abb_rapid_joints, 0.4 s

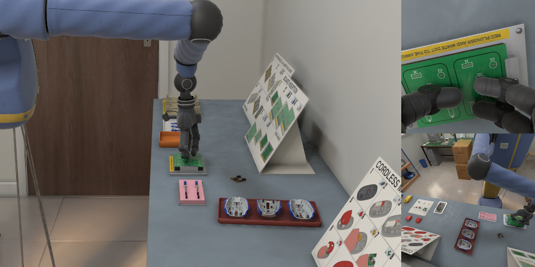R joints 90 6 -112 97 -70 -6 113, 671 127 813, 6 -2 -100, 38 93 0, 12, tips 0 -18 158, 15 16 161, -15 16 160. Torso joints 742. Base. Camera 328 -2058 1554, 17 94 -29, 99 -17 2
MoveAbsJ [89.9,6.1,-111.9,97.4,-69.6,-6.4,113.0], vmax, fine, tool0;
g_MoveTo 11.8;
Set_thumb [0.0,-18.0,158.4];
Set_index [15.2,16.2,160.7];
Set_middle [-15.2,16.4,159.9];
Set_torso [741.7];
Set_base [0.0,0.0,0.0];

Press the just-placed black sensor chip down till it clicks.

MoveAbsJ [93.6,9.0,-112.3,102.6,-69.8,-4.8,106.1], vmax, fine, tool0;
g_MoveTo 13.5;
Set_thumb [0.0,-17.9,158.3];
Set_index [15.2,17.8,161.7];
Set_middle [-15.2,16.7,160.1];
Set_torso [735.0];
